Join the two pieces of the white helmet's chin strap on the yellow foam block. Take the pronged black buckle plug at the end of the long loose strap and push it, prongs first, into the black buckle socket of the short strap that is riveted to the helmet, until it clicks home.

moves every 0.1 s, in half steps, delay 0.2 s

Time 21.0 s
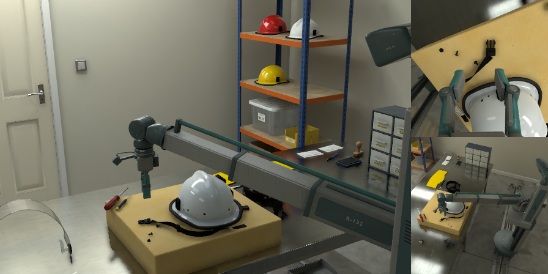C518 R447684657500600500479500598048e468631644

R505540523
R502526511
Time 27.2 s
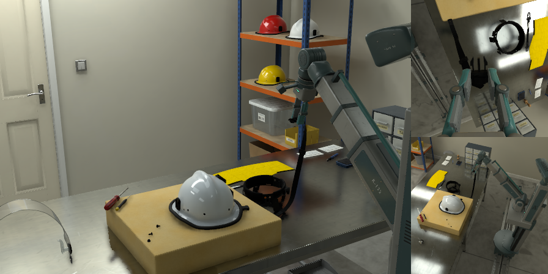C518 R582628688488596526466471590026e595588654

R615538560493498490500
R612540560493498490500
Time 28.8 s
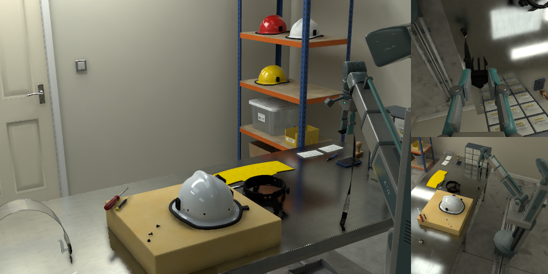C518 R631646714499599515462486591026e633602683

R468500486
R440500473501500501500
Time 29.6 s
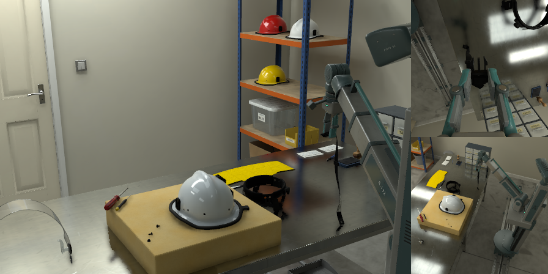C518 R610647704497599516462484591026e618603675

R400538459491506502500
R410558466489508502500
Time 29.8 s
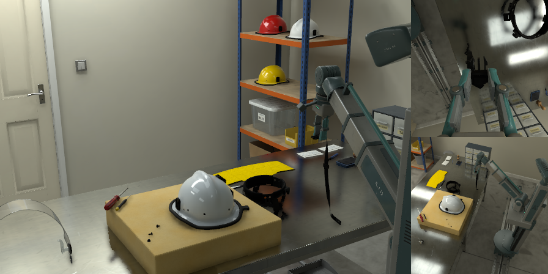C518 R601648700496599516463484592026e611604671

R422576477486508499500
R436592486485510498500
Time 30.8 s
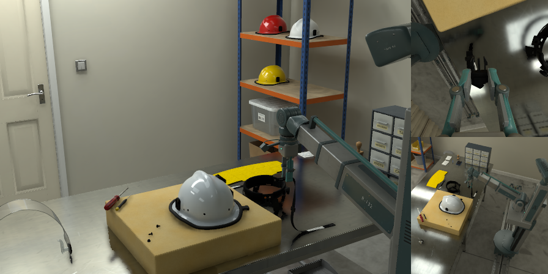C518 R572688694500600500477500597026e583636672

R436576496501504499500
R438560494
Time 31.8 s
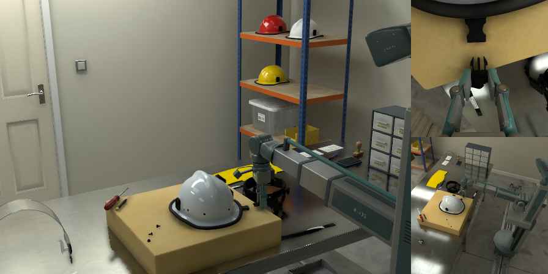C518 R549710692503600501480500598026e562656671

hold
R496504498
R492508497
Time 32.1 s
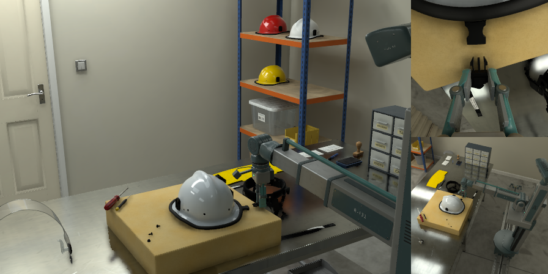C518 R549710692503600501480500598026e561657671

R487510495
R486508494
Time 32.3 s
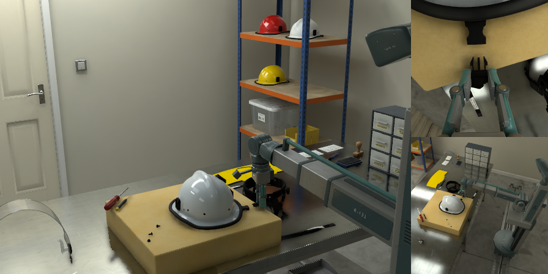C518 R549710692503600501480500598026e561657671

R485506495
R486502497
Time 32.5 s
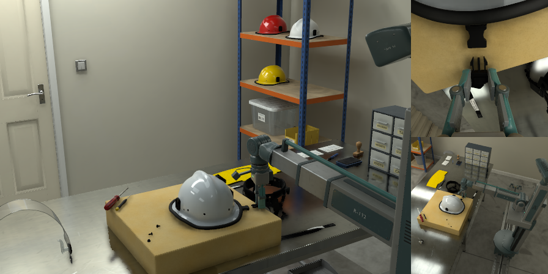C518 R548711692503600501480500598026e560658671

R487500498
R490500498
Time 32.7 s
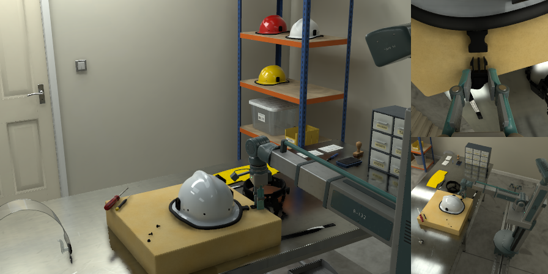C518 R546712691503600501480500598026e559658671

R490500498
R492500500
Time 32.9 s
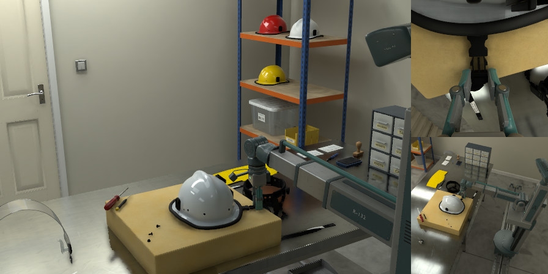C518 R545712691503600501480500598026e558658670

R494500500
R497500500500498500500
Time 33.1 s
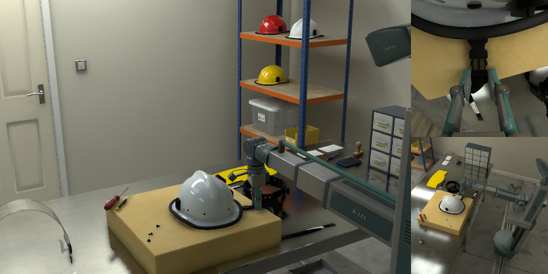C518 R544712691503600501480500598026e557658670

R497500503500494500500
R495500510500490500500
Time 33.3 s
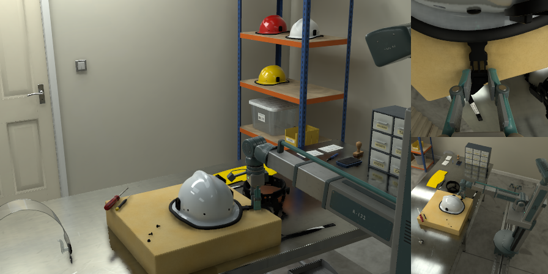C518 R544712691503600501480500598026e557658670

R494500514500484500500
R495500518500482500500
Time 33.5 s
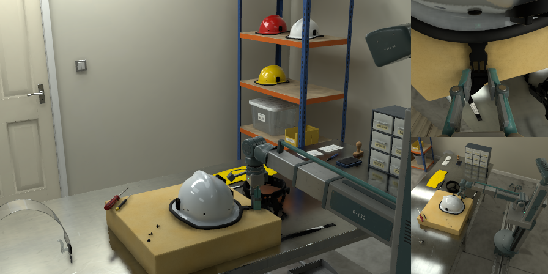C518 R544712691503600501479500598026e556658670

R493500520500478500500
R492500521500478500500
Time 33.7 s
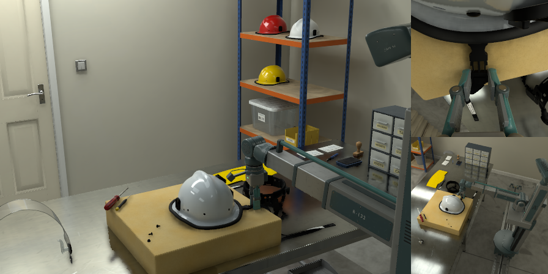C518 R543712692503600501475500597026e556658672

R492500521500478500500
R491500519500478500500
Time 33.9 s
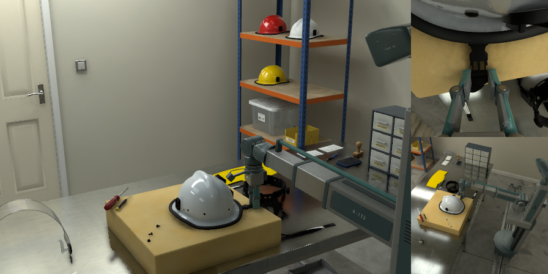C518 R542712694503600501468500595026e555658673

R492500515500480500500
R492500512500484500516
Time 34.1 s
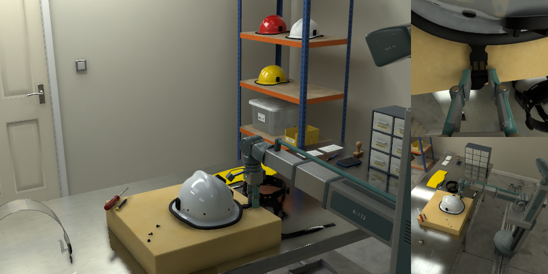C518 R542712696503600501462500592026e554658675

R497500508
R498500504500496500500
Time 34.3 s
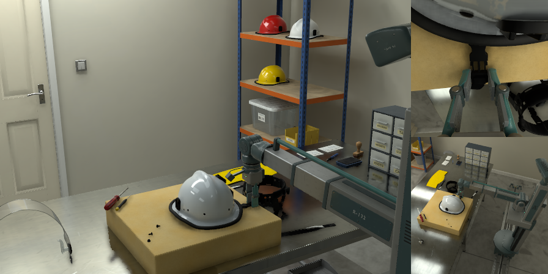C518 R541712697502600501456500590026e554658676

hold
hold
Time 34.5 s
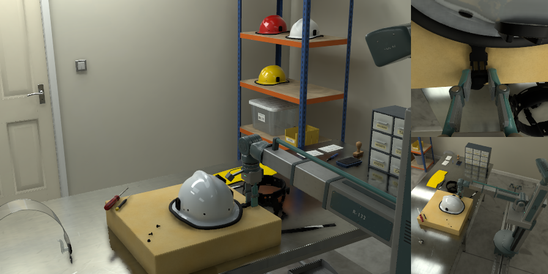C518 R540712698502600501452500588030e553658677

hold
R500498500
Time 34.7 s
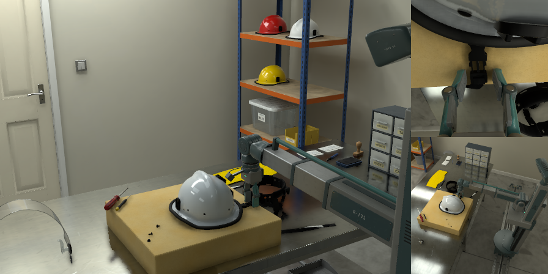C518 R540712698502600501452500588042e553658677

R500488500500500503500
R499478499498504504500
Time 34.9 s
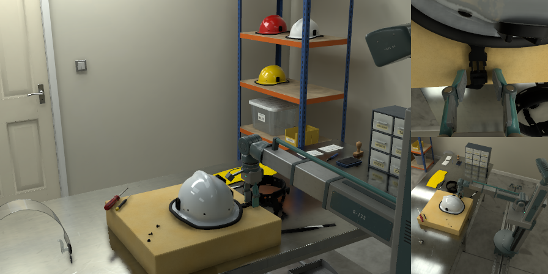C518 R540712698502600501452500588042e553658677

R499476499498524504500
R497482500500548503500
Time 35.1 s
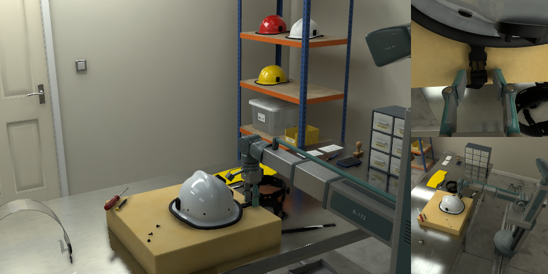C518 R540712698502600501452500588042e553658677

R497488500499568501500
R497490500500580500500
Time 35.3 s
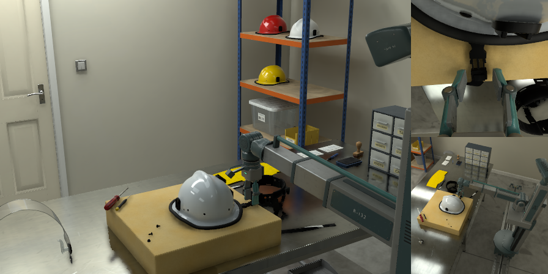C518 R540709698501600501456500590042e554656677

R499492499500586500500
R497492497500588500500
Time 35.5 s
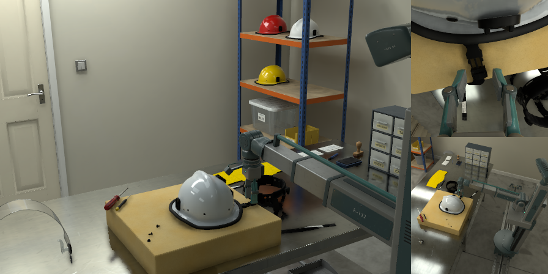C518 R540708698500600500474500597042e554655678

R497494497500588500500
R496494498500588500500
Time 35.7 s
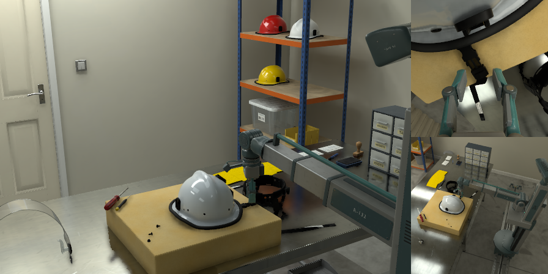C518 R540707698500600500501500600042e554654678

R496494498500586500500
R496494498500586500500
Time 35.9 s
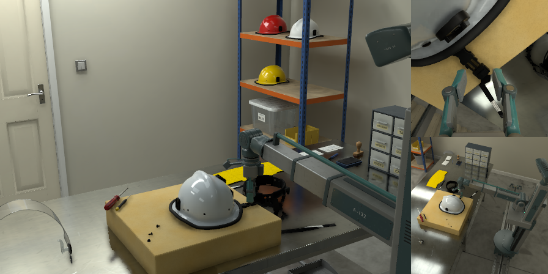C518 R540707698500600500528500596042e554653678

R496498498500586500500
R496502498500580500500
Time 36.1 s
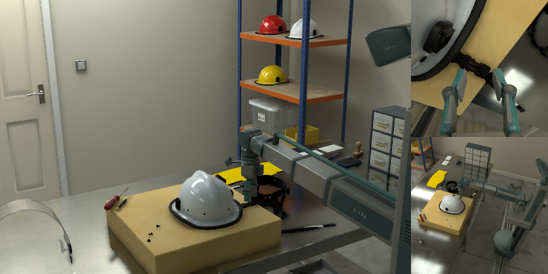C518 R539706698500600500553500585042e553653677

R497504497500554500500
R499502499500526500500
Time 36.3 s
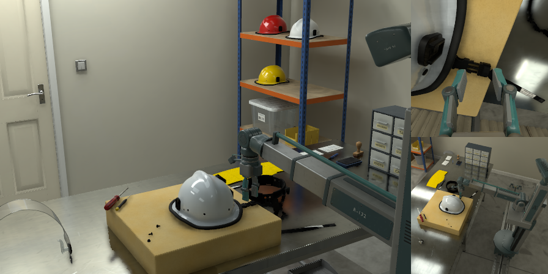C518 R539706697500600500573500568042e553652677

hold
hold
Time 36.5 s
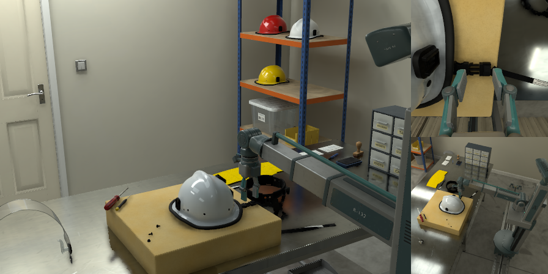C518 R538706697500600500586500551042e553653677

hold
R500512500500504503512
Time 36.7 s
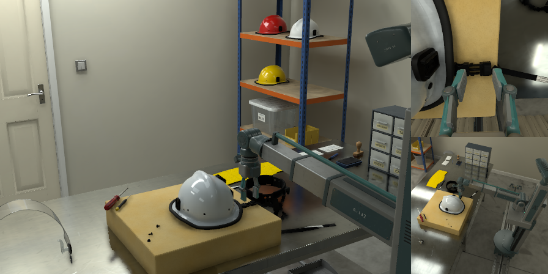C518 R538706697500600500588500548042e552653677

R500522500500508506500
R500528500
R500524500
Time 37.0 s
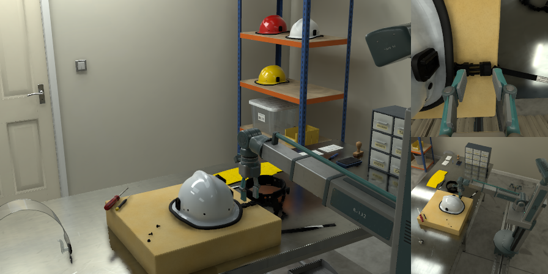C518 R538706697500600500588500548042e553653677

R500520500
R500516500500500500497
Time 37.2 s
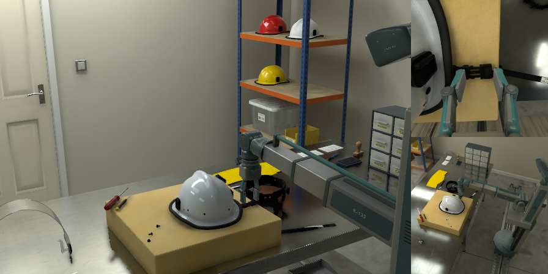C518 R538709697498600500589502545049e554655677

R499516499
R496516498
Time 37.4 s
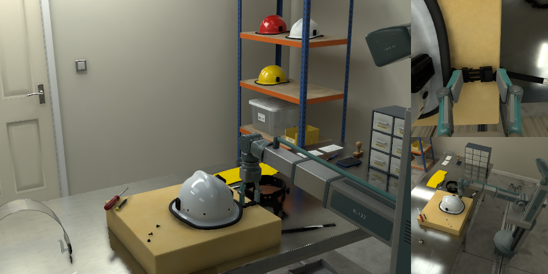C518 R538711697498600500589502545054e554657677

R497518500
R499518501
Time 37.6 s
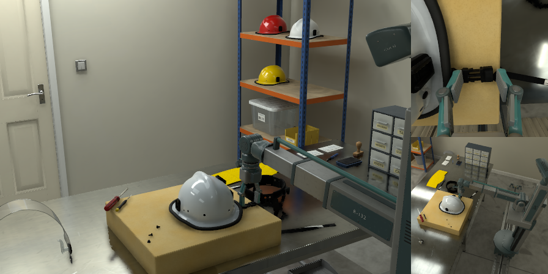C518 R538712697497600499589503545052e554658677

R500520500
R500520500
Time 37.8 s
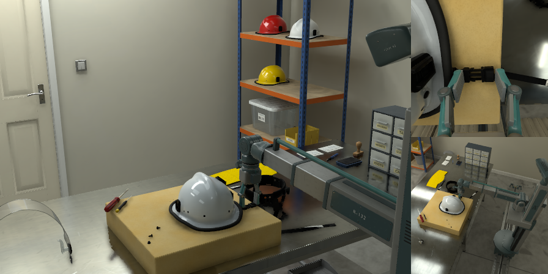C518 R538713697497600499589503545051e554659677

R501518501
R501520501
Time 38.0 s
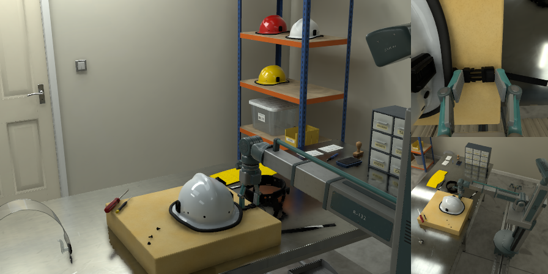C518 R538714697497600499589503545051e554660677

hold
hold
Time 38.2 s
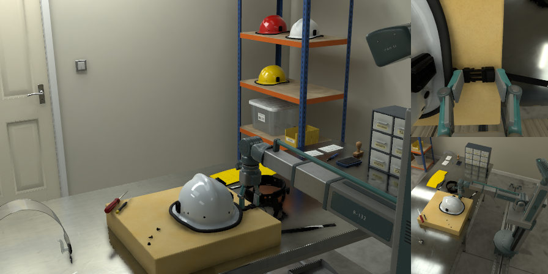C518 R538714697497600499589503545052e554660677

R499518501500500497494
R497516500500500497490
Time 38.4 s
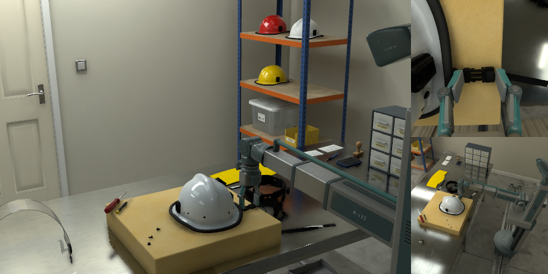C518 R538714697497600500589503545052e554660677

R496516498
R497516500500500497492
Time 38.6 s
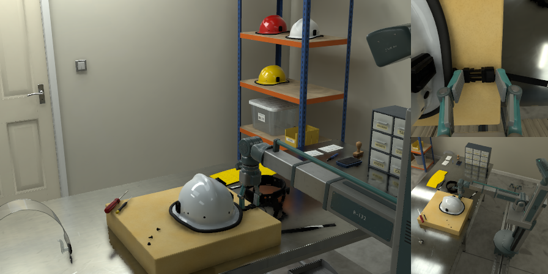C518 R538714697497600500589503545052e554660677

R497516500
R497516500501500499494
